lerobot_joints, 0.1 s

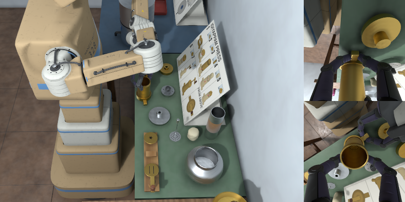R joints 97 -10 -108 93 -71 5 136, 309 -13 100, 0 0 -100, 55 84 0, 51, tips 0 -34 146, 0 33 146. L joints 72 25 -113 114 -33 -31 -4, 296 41 15, 15 -49 -86, 96 29 0, 11, tips 0 15 145, 0 -13 145. Torso joints 495. Base. Camera 278 -942 1219, 4 59 -80, 100 -3 3
{"right_j1.pos": 97.4, "right_j2.pos": -9.7, "right_j3.pos": -107.9, "right_j4.pos": 93.1, "right_j5.pos": -70.8, "right_j6.pos": 4.6, "right_j7.pos": 135.8, "right_grip.pos": 41, "right_thumb_x.pos": 0.0, "right_thumb_y.pos": -34.4, "right_thumb_z.pos": 145.6, "right_index_x.pos": 0.0, "right_index_y.pos": 33.4, "right_index_z.pos": 146.2, "left_j1.pos": 72.3, "left_j2.pos": 25.3, "left_j3.pos": -112.8, "left_j4.pos": 114.0, "left_j5.pos": -32.6, "left_j6.pos": -30.9, "left_j7.pos": -4.0, "left_grip.pos": 9, "left_thumb_x.pos": 0.0, "left_thumb_y.pos": 14.7, "left_thumb_z.pos": 144.8, "left_index_x.pos": 0.0, "left_index_y.pos": -13.4, "left_index_z.pos": 145.2, "t1.pos": 494.6, "forward.pos": 0.0, "left.pos": 0.0, "turn_left.pos": 0.0}

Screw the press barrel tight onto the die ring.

{"right_j1.pos": 97.3, "right_j2.pos": -9.8, "right_j3.pos": -107.8, "right_j4.pos": 92.9, "right_j5.pos": -70.7, "right_j6.pos": 4.4, "right_j7.pos": 136.4, "right_grip.pos": 29, "right_thumb_x.pos": 0.0, "right_thumb_y.pos": -12.4, "right_thumb_z.pos": 140.6, "right_index_x.pos": 0.0, "right_index_y.pos": 5.5, "right_index_z.pos": 138.2, "left_j1.pos": 72.2, "left_j2.pos": 25.1, "left_j3.pos": -112.7, "left_j4.pos": 113.8, "left_j5.pos": -32.5, "left_j6.pos": -31.1, "left_j7.pos": -3.7, "left_grip.pos": 0, "left_thumb_x.pos": 0.0, "left_thumb_y.pos": -11.0, "left_thumb_z.pos": 130.8, "left_index_x.pos": 0.0, "left_index_y.pos": 21.2, "left_index_z.pos": 125.0, "t1.pos": 494.5, "forward.pos": 0.2, "left.pos": 0.1, "turn_left.pos": 0.0}
